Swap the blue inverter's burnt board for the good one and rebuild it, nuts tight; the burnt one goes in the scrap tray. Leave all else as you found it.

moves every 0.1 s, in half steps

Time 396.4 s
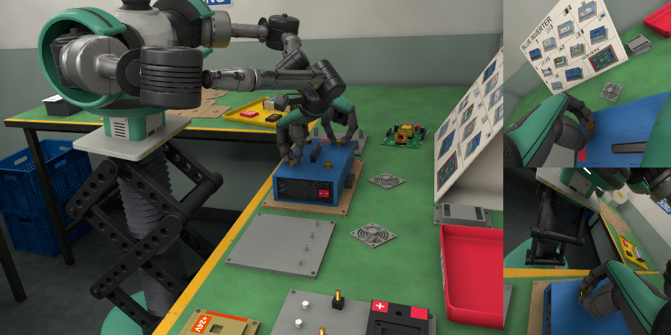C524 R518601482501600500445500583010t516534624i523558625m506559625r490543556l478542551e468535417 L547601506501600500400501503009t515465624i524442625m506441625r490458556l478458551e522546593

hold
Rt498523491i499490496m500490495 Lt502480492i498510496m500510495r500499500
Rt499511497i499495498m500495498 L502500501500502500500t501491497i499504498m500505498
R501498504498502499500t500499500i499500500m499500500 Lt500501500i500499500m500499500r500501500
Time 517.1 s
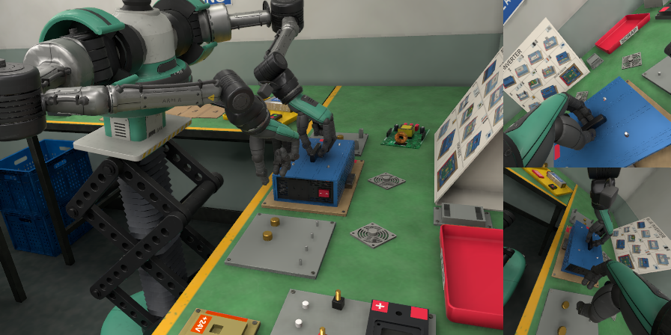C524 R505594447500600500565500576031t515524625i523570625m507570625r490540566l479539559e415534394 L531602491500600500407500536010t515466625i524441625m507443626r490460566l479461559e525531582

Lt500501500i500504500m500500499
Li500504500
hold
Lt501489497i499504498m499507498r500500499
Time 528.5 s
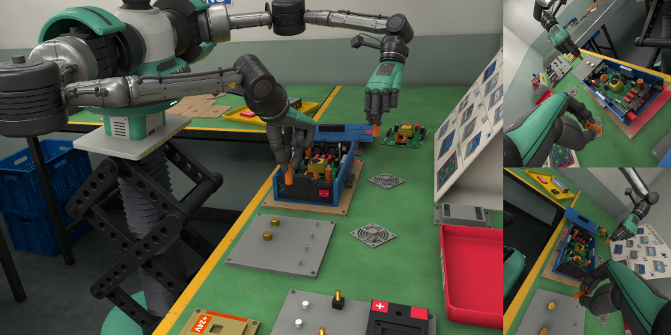C524 R512588443501600500559499581005t514536625i524556625m506557626r490543556l478542551e421534395 L570590502499600500554500584005t515466624i523446625m506446625r490458556l478458551e526533576

R484504390t501512496 L522556496501462498500
R485524409 L508572500501460498500e500520529
R489550435 L501576502499462498500e499520533
R494570467 L499566502498468499500e497518528
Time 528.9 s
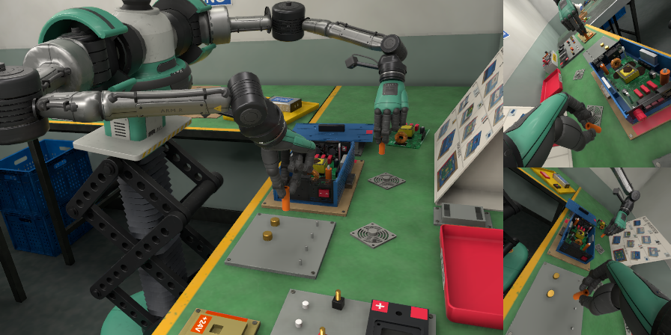C524 R509593424501600500559500581005t514537625i524556625m506557626r490543556l478542551e415536394 L573603501500600501530499596005t515466624i523446625m506446625r490458556l478458551e526537580

R499576489 L499548502498476499500
R500568500e516506500 L498526499
R500550500e510504501 L500510500
R500524500
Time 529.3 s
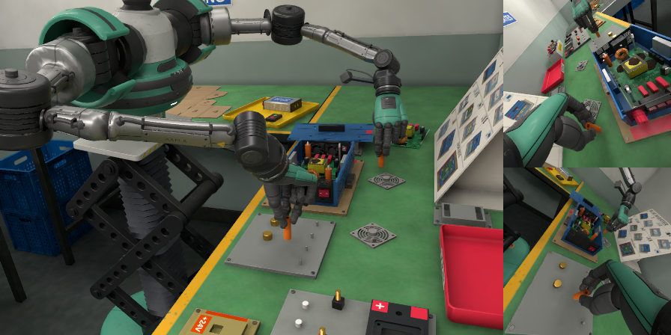C524 R509606423500600500559500581005t514537625i524556625m506557626r490543556l478542551e417538394 L573610501500600500519500598005t515466624i523446625m506446625r490458556l478458551e525539582

Rt502511497
R500500500
hold
hold
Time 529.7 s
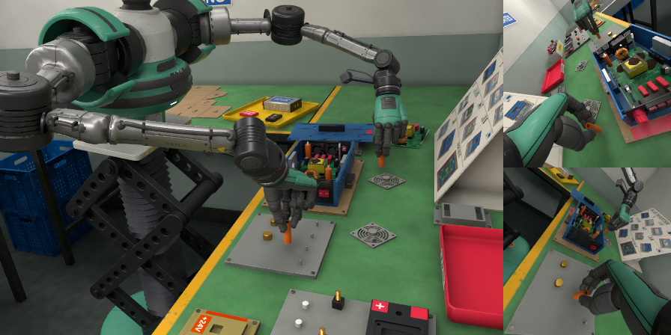C524 R509607423501600500559500581005t515536625i524556625m506557626r490543556l478542551e417538395 L573610501500600500519500598005t515466624i523446625m506446625r490458556l478458551e525539582

R498506499501500498500 L498506499
R496514499501500496500 L496512499499500498500
R496516501501500496500 L496516499
R498514501 L500512500
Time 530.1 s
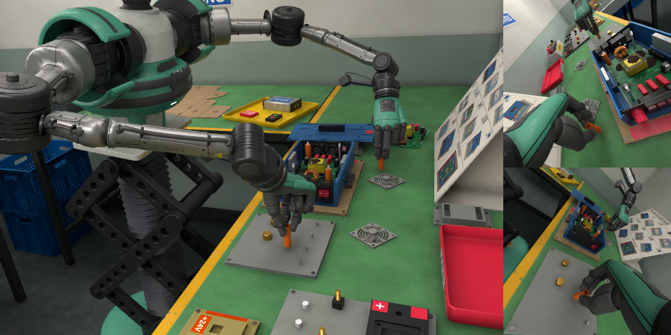C524 R509610423502600500559498581005t515536625i524556625m506557626r490543556l478542551e416539395 L573612501501600499519501598005t515466624i523446625m506446625r490458556l478458551e525540583

hold
L500502500
R500500500 Lt500488496i499506498m500507497r499499500
hold
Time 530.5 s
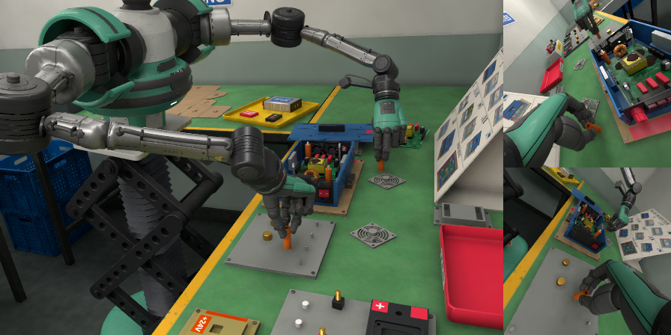C524 R509611423503600500559498581005t515536625i524556625m506557626r490543556l478542551e416539395 L573613501501600499519501598005t515466624i523446625m506446625r490458556l478458551e525540582

hold
Rt500506498i499497499m500497499 Lt500494498i500503499m499504498
Rt500499500i500499500m500499500 Lt501500500i499500500m499500500r501500500
Ri500501500m500501500 Lt500501500i500499500m500499500
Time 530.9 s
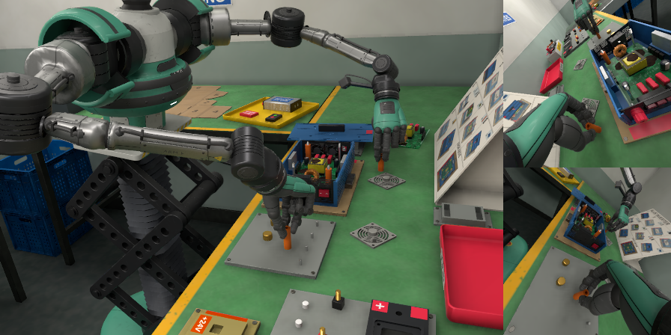C524 R509611423503600500559498581006t515535625i524556626m506557626r490543556l478542551e416539395 L573613501501600499519501598006t515467624i524446625m506446625r490457556l478458551e525540582

Rt500499500i500502500m500502500 Lt500501500i500498500m500498500
Rt500499500i500503500m500503500 Lt500502500i500497500m500498500
Rt500497500i500503500m500503500 Lt500502500i500497500m500497500
Rt500493500i500508500m500508500r500499504l501498502 Lt500507500i500490500m500488499r500502503l500502502
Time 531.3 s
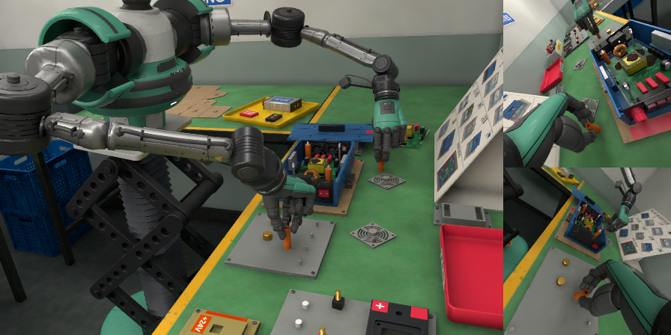C524 R509611423503600500559498581011t514533625i524559626m506560626r490543556l478542551e416539395 L573613501501600499519501598012t515469624i523442625m506443626r491457556l478458551e525540582

Rt500493500i500508500l500499503 Lt500505500m500490500r499501504l500501503
Rm500505499r501497504l501498505 Lt500502500m500493500r500503504l501502506
Rt501498499r500499505l500499504 Lr500501506
Rr500500504 Li500499500l500500503
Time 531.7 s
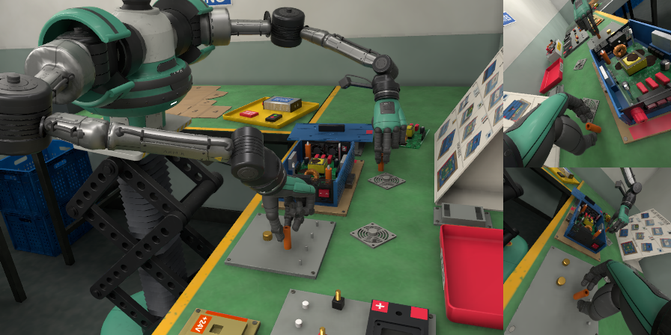C524 R509611423503600500559498581025t515527625i524567626m506567625r490540561l478540556e416539395 L573613501501600499519501598025t515474624i524434625m506433625r490460562l479461557e525540582

Rr500500504l500500502 Ll500500502
R500492500r500500502 L500492500r500500502l500500502
R500478500r500500502l501500502 L500478500
R500454500 L500454500
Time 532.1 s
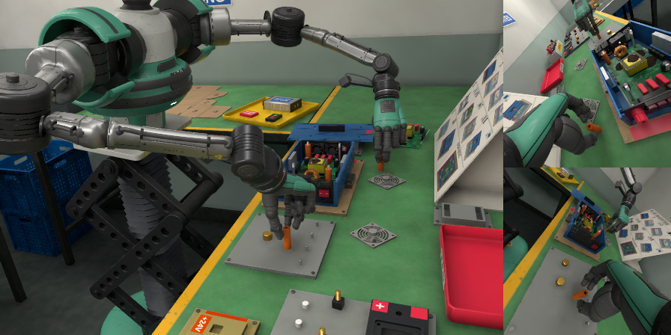C524 R509609423503600500559498581026t515527624i524567626m506567625r490540565l478540558e416539395 L573611501501600499519501598025t515473624i524433625m506433625r490460566l479461559e525540583

R499428502 L498430499
R509422519l500499501 L484418504498494499500e495450534
R525436546 L459426512500486500500
R538462575 L434450521499476502500
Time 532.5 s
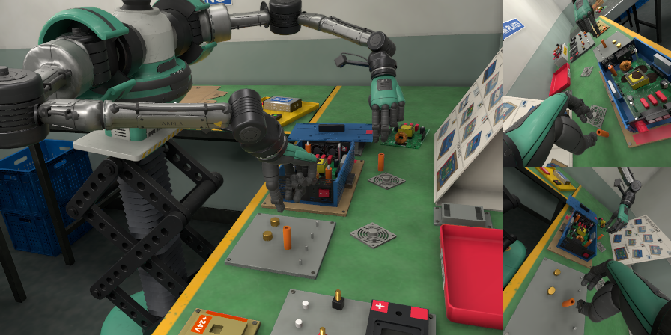C524 R511596427503600500559498581026t515527624i524567626m506567625r490541566l478539560e416536394 L570597502502600499515501599025t515473624i524433625m506433625r490460566l479461559e524531589

R548482590499498502500e565488503 L412476526499470502500
R551494595 L401494529499466502500
R553498595 L395498527499466502500e463456569
R551500595 L394500525499466502500e462466562
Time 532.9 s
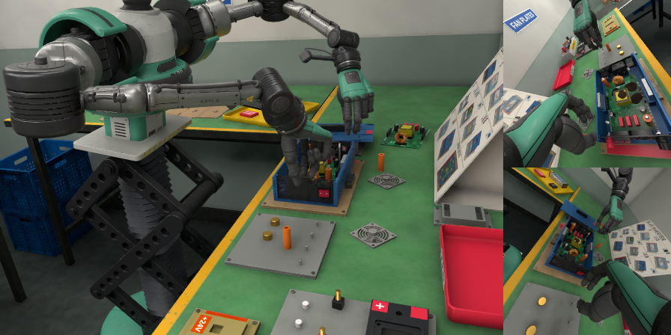C524 R521593445501600500558499582026t515527624i524567626m506567625r490541566l478539560e430535396 L551594508501600499493501600025t515473624i524433625m506433625r490460566l479461559e517523605

R551500595500502500500 L392500524501466502500e463486558
R551500595 L400510525501468502500e469514554
R551500595499500502500e550502516 L419526524501472502500e477524539
R547510587e579498538 L446542516499480502500
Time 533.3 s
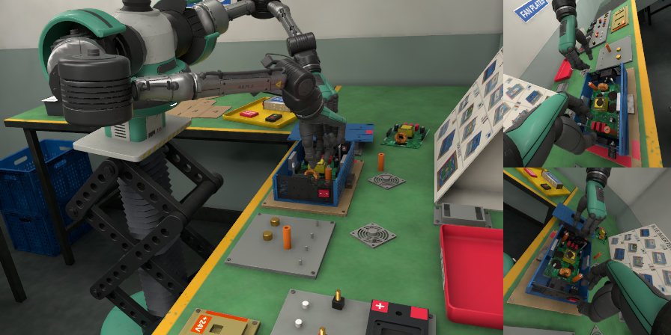C524 R530594464501600500559500581026t515527624i524567626m506567625r490541566l478539560e446535401 L532596513501600500471500596025t515473624i524433625m506433625r490460566l479461559e510523616

R542522576 L474546505
R528542551 L491550502
R513550522 L501538498
R503546503 L501524498
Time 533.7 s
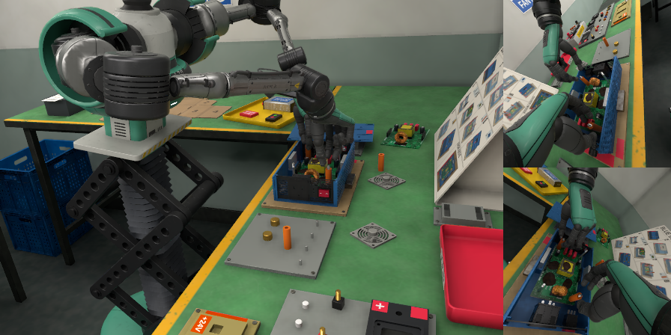C524 R537600476500600499558501581026t515527624i524567626m506567625r490541566l478539560e457536407 L529605514500600500467500594025t515473624i524433625m506433625r490460566l479461559e511527616

R499538498 L498510499
R498524499
R498514499
hold
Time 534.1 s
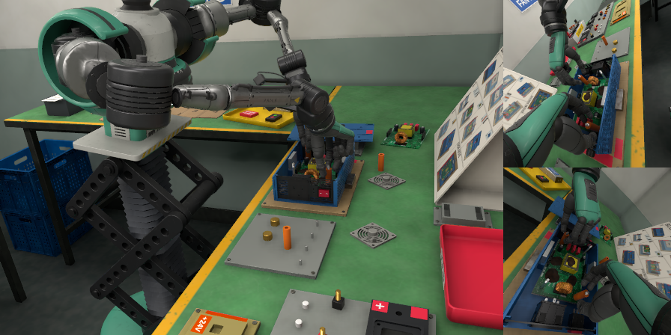C524 R536606476500600500558500581026t515527624i524567626m506567625r490541566l478539560e457539408 L528606514500600500467500594025t515473624i524433625m506433625r490460566l479461559e511528616

Lt501501501
hold
Rt500502500i500497500m500498500 Lt500499500i500502500m500503500
Rt500504500i500494500m500496500 Lt500494500i500504500m500505500
Ri500494500m500496500 Li500504500m500505500
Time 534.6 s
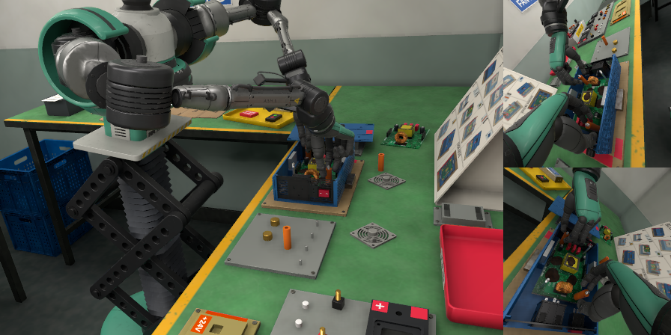C524 R536606475500600500558500581021t515528624i524564626m506565625r490541566l478539560e457539408 L528606514500600500467500594022t515473625i524435625m506436625r490460566l479461559e511527616

Rt500504500i500494499m500496500 L502502499i500504500m500505500
Rt500503500i500494499m500496500 Lt500493499i500504500m500505500
Rt500503500i500495500m500496500 Lt500492499i500504500m500505500
Rt500503500i500496500m500495500 Li500505500m500505500
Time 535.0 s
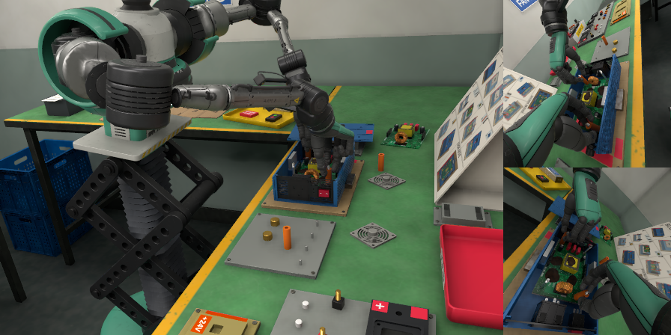C524 R536606475501600500558500581011t516533624i524557625m506560625r490541566l478539560e457539408 L528606514500600500467500594014t515470625i524440625m506442625r490460566l479461559e511527615

Rt499504500i500496500m500495500 Lt500492499i500505500m500505500
Ri500495500m501500500 Lt500492499i500505500m500501500
Rt499500500i500499500m500499499 L500502500t500497499i500501499m500501499
R500500500t501506498i499498499m500496498r500500499l501500499 Lt501493498i499502499m500503498
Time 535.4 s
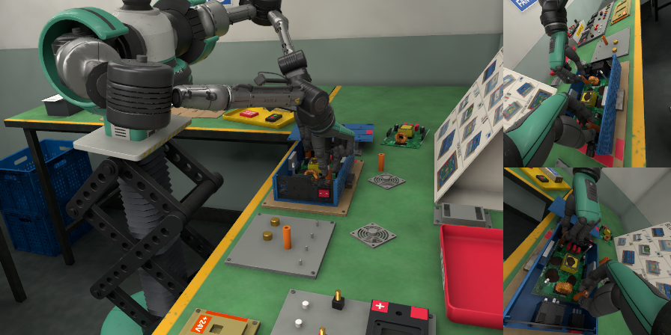C524 R537606475500600500558500581007t515534625i524554626m506559626r490541566l478539560e457539408 L528606513500600500467500594007t515466625i524444626m506444626r490460566l479461559e511527615

Rt501510497i498497498m500493498r500500497l501500497 Lt501488496i499505498m500506497r500500497l500500498
Rm500494498 Lt501485495i498507498m499508497l501500497
Ri499496498r500500497l501500497 Lr500500497
Rr500500497l501501497 Li498507497r500500497l501499498
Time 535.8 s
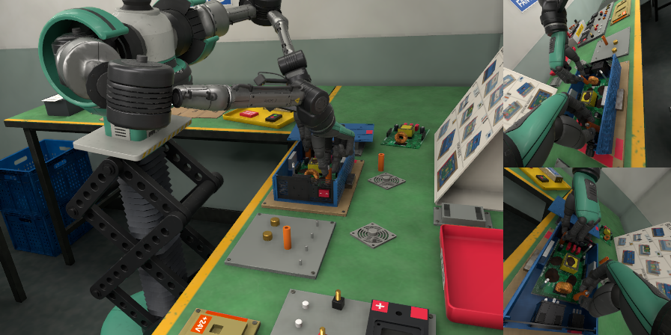C524 R537606475500600500558500581006t515535624i523554625m507558626r490540563l479539557e457539408 L528606514500600500467500594004t515464624i523444625m506446625r490460563l479461557e511528616

Ll500500498
Rt501509497i499496499m499494497r500500497l500500498 Lm500506497r500500497l500500498
Rl500500498
R500492500r500501497l500500498 L500492500r500500497l500499498
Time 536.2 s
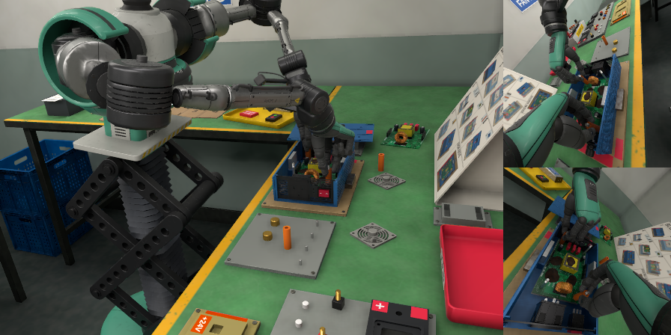C524 R537606475500600500558500581005t516535624i524554625m506557625r490540559l479539553e457539408 L528606514500600500467500594004t515464624i523444625m506446625r491460560l479460554e511528616

R500478500 L500478500
R500460500e497478497 L500460500
R500450500m500495498r499501498l500501499 L498450499i499507498r499499499l500499498
R500446500 L500444500
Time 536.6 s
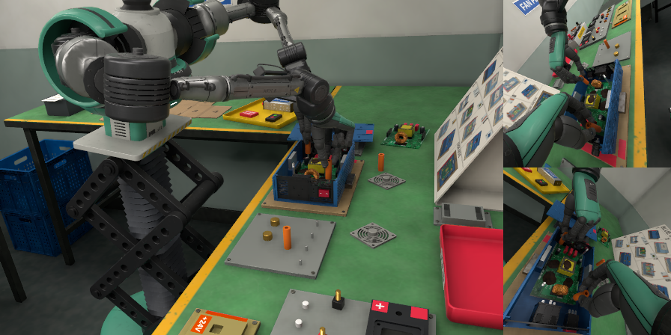C524 R537600475501600500558500581005t516536624i524554625m506557625r490541557l479540552e457535407 L528600514500600500467500594004t515464624i523444625m506446625r490460558l479459552e510525617

R498444499 L500444500
R492448490t499509497r500501499l500501499 L515448500t500486495r500499499
R481456470 L541458501
R467472445 L572474501
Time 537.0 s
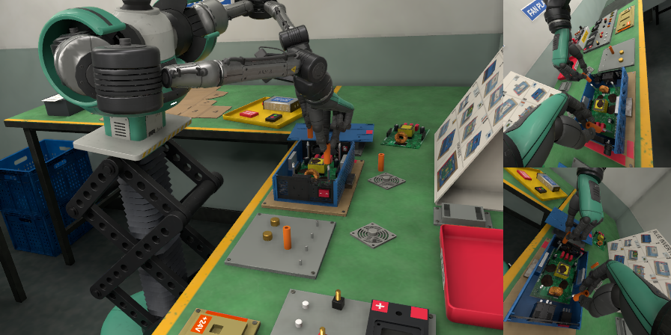C524 R535590473501600499558500581005t516536624i524554625m506558625r490542556l478541551e453532405 L532590514500600500467500595004t515464624i524444625m506446625r490459557l478458551e508523618

R455486421e431496465 L595488501r500498499
R446498409t500510497i499495498m500494497e419500463 L607498502
R443498404t500511496m500493497e415502469 L613500504
R443500406t500513496i499494498m500492497 L613498504
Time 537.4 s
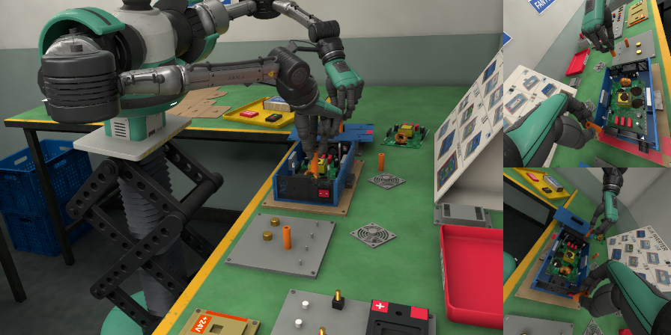C524 R525588456501600500558500581005t516536624i524553625m506557625r490543556l478541551e438532398 L552589514500600500467500595004t515464624i524444625m506446625r490457556l478458551e512523613

R443500406 L611498503
R452518418 L609504505
R464542441 L609506505
R480566466 L592524504e526516449
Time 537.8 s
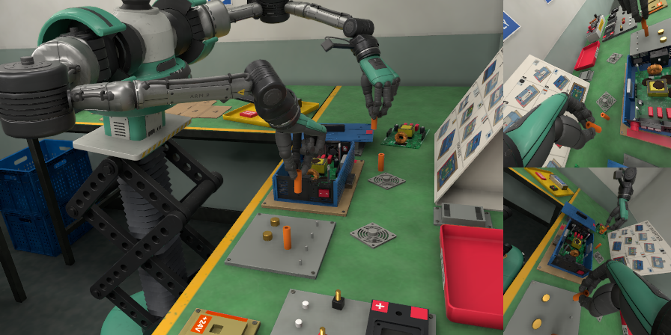C524 R516591440501600500558500581004t516536624i524553625m506558626r490543556l478541551e424535395 L574589514499600500468500595004t515464624i524444625m506446625r490457556l478458551e518526604

R492578485t500508498i499497499m500494497r500501500 L562550502e519524462
R499572498 L531572502502500499500e511532476
R499554502 L510582503e509536482
R500534500t500509497 L502572501
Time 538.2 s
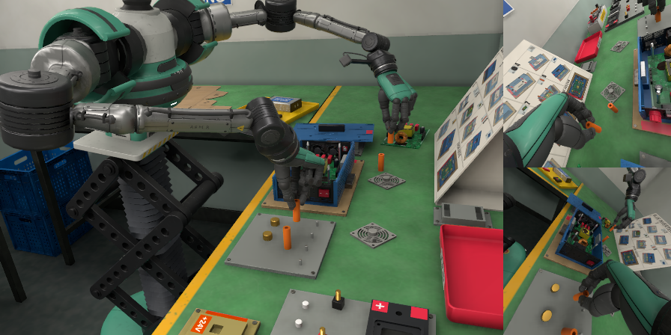C524 R515605438500600500558500581005t515535624i524553625m506557626r490543556l478541551e424539395 L583601515499600500468499595004t515464624i524444625m506446625r490457556l478458551e522532597

L498556501
L498536499
hold
hold
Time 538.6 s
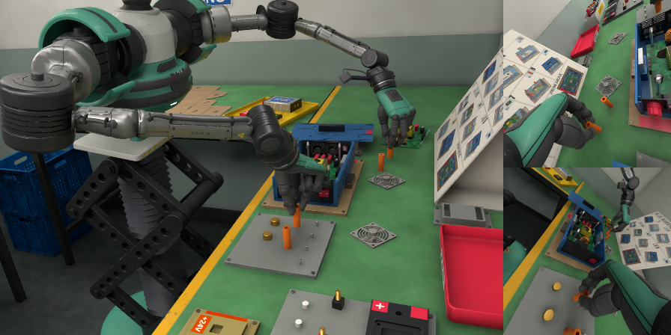C524 R515607437500600500558500581005t516535624i524553625m506557626r490543556l478541551e424539395 L583610514500600500468500595004t515464624i524444625m506446625r490457556l478458551e522536596

hold
hold
R498506501503500497500 L499506502495500496500t499487496i498508497
R497514503504500495500 L499512504491500495500
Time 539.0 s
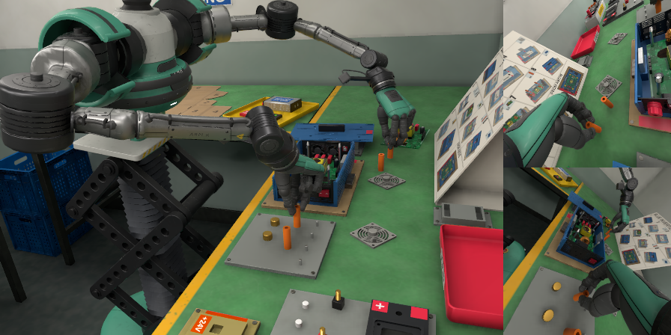C524 R515608438502600501558498581005t516535624i524553625m506557626r490543556l478541551e424539395 L583611515501600498468502595004t515464624i523444625m506446625r490457556l478458551e522536596

R497518503504500495500 L498516506490500497500
R499514502 L499512502
hold
hold
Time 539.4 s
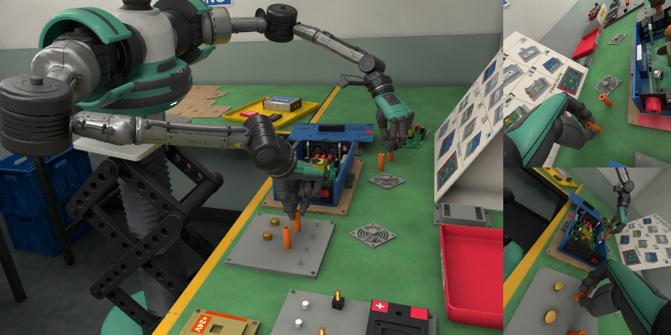C524 R515610438504600502558497581005t516535624i524553625m506557626r490543556l478541551e423540395 L583612515502600495468505594004t515465624i523444625m506446625r490457556l478458551e521539598

hold
Rt500505499i499498500m500497499 Lt500493498i500504499m500503499
Rt500499500i500499500m500499500 Lt501500500i500501500m500501500
Ri500501500m500501500 Lt500501500i500499500m500499500
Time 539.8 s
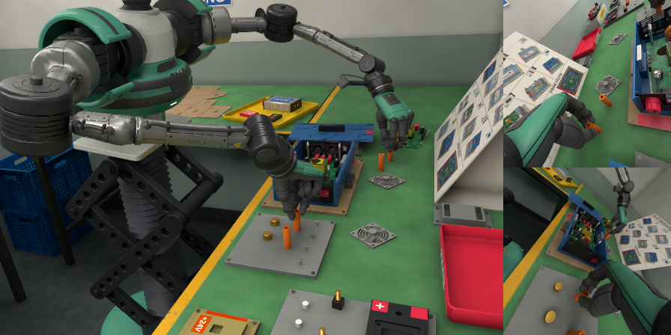C524 R515610438504600502558497581007t516534625i524553626m506558626r490543556l478541551e423540395 L583612515502600495468505594006t515466625i524444626m506445626r490457556l478458551e521539598

Rt500499500i500502500m500502500 Lt500501500i499498500m500498500
Rt500499500i500503500m500503500 Lt499502500i499497500m500497500
Rt500497500i500503500m500503500 Lt500502500i500497500m500497500
Rt500492500i500512500m500508500r500498503l501498502 Lt500508500i500491500m500489500r500502504l500500502
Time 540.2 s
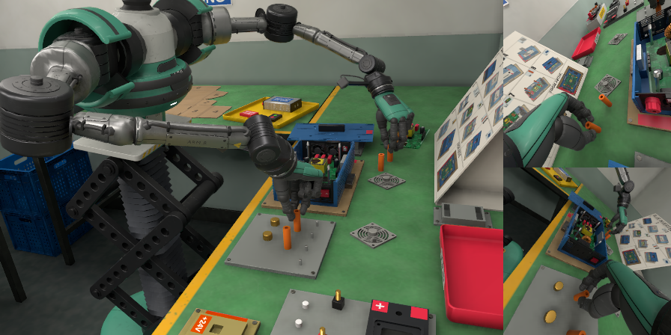C524 R515610438504600502558497581013t515532624i524557626m506562626r490543556l478541551e423540395 L583613515502600495468505594012t515468625i523440626m506442625r490457556l478458551e521539598

Rt500487500i500516500m500512500r500499503l501498505 Lt500512500i500487500m500484500r500501504l500501503
Rt500484500i500519500m500515500r500498506l500499504 Lt500516500i500484500m500482500r500502507l501503504
Ri500513500m500512500r500500504l500500506 Li501487500m500487500l501502505
Rr500500502 Lr500500503l500500503
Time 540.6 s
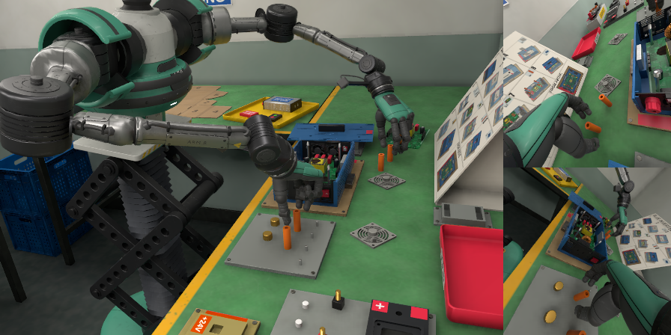C524 R515610438504600502558497581047t515516624i524578626m506578626r490541562l478539557e423540395 L583613515502600495468505594047t515484625i524422626m506422625r490459563l479461557e521539598

Rr500500502 Lr500500502l500500503
Rr500500502 Lr500500502
R498500501r500500502l501500501
R498492501r500500502 L500492500r500500501l500500501
R500476500e496488499 L500476500
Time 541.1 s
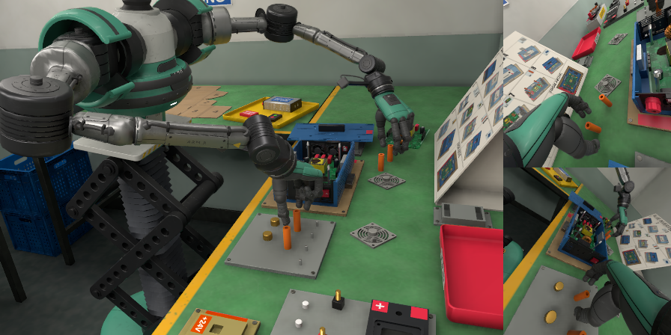C524 R514610438503600502558497581050t515514624i524579626m506579626r490541564l479539559e423540395 L583612515502600495468505594050t515486625i524420626m506420625r490459565l479461559e521539598

R499452502r500499501e494480498 L500452500
R499426504500502500500r500499501 L498426499
R497428520502510501500 L498420516500492500500
R497446541502524501500 L499428541500482500500e480456542
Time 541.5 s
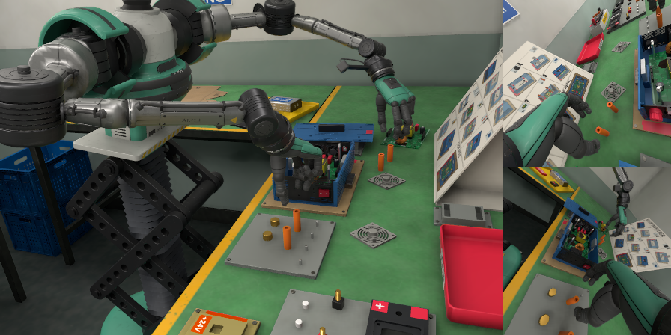C524 R514598439504600502560496580050t515514624i524579626m506579626r490540566l479539559e421536395 L583600516502600495466505594050t515486625i524420626m506420625r490459566l478461559e520533601

R496474561499534502500 L500454568501472502500
R496490567499538502500 L500476583501466502500
R496498569499538502500 L502494592503462503500
R496500569499540502500 L502500592503462503500
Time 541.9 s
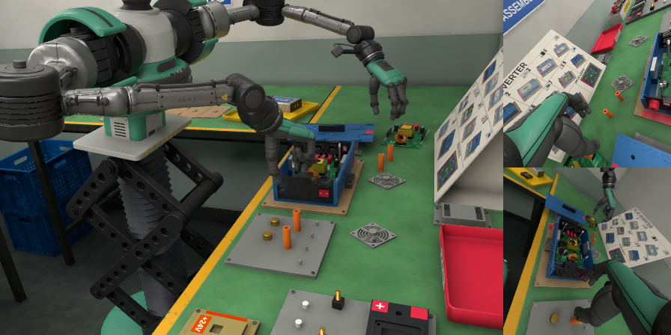C524 R513595452503600501578497563050t515514624i524579626m506579626r490540566l479539559e421535395 L583594531502600497446504584050t515486625i524420626m506420625r490459566l478461559e513528613

R496500569500540500500 L502500592501462502500e461492552
R496500569502540501500 L500500591501462502500
R494500567502540501500e551498510 L501498589504464501500
R496498567500540500500e563498513 L501500587504464501500
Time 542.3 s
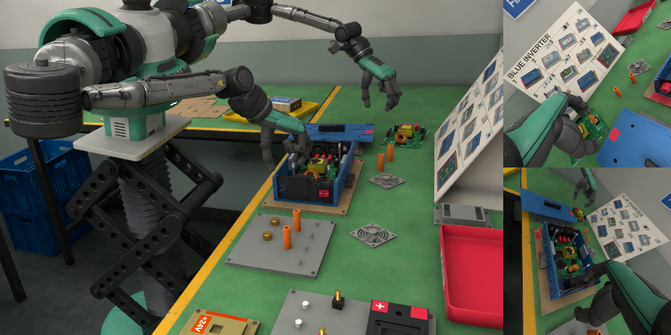C524 R512595466502600501592498539050t515514624i524579626m506579626r490540566l479539559e429535396 L583594550501600498426502567050t515486625i524420626m506420625r490459566l478461559e505527623

R498498568500540500500e574500518 L502500577503468503500
R498500568500540500500 L500502560501476502500
R496500567500540500500 L501500535502486501500
R496500567500540500500 L500500515
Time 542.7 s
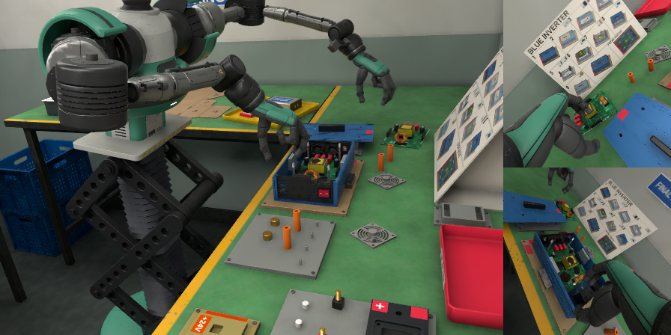C524 R511595479502600500599498513050t515514624i524579626m506579626r490540566l479539559e445536401 L584594562500600500415500553050t515486625i524420626m506420625r490459566l478461559e499529629

R496500569501538502500
R496500567501538502500
R496500567499538502500e592508573
R496498567500540500500e588508582
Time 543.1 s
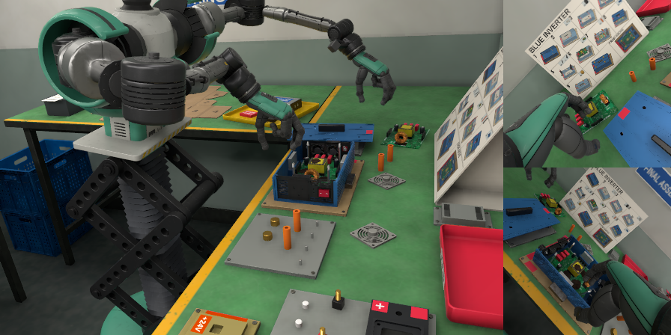C524 R510595493501600500599499486050t515514624i524579626m506579626r490540566l479539559e464539413 L584594563500600500415500553050t515486625i524420626m506420625r490459566l478461559e499529629

R495498563500536500500e575510581
R495500550500530500500
R497500534499520502500
hold
